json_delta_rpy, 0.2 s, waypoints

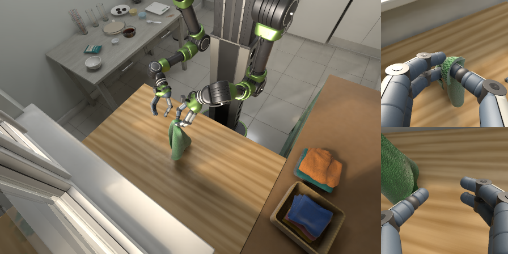R 432 -128 981, 76 29 -58, 27 -95 -13, 42, tips 0 -30 146, 12 29 147, -12 29 147. L 489 53 1114, 71 -30 -64, -47 -87 -11, 0, tips 0 8 143, 12 -7 145, -12 -6 145. Base. Camera 820 407 1833, -40 -35 -85, -57 82 -7

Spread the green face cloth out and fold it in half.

{"right": {"position": {"x": -6.8, "y": -2.2, "z": -4.2}, "rotation": {"roll": -5.5, "pitch": -5.4, "yaw": 5.3}, "grip": 0.35, "thumb": {"thumb_x": 0.0, "thumb_y": -1.0, "thumb_z": 0.0}, "index": {"index_x": 0.0, "index_y": 1.0, "index_z": 0.0}, "middle": {"middle_x": 0.0, "middle_y": 0.2, "middle_z": 0.0}}, "left": {"position": {"x": 0.4, "y": -0.8, "z": 4.4}, "rotation": {"roll": -0.6, "pitch": -0.2, "yaw": 0.0}, "thumb": {"thumb_x": 0.0, "thumb_y": -15.1, "thumb_z": -7.6}, "index": {"index_x": 0.0, "index_y": 13.8, "index_z": -6.2}, "middle": {"middle_x": 0.0, "middle_y": 12.0, "middle_z": -5.9}}, "base": {"forward": 0.1, "left": 0.5, "turn_left": 0.0}}
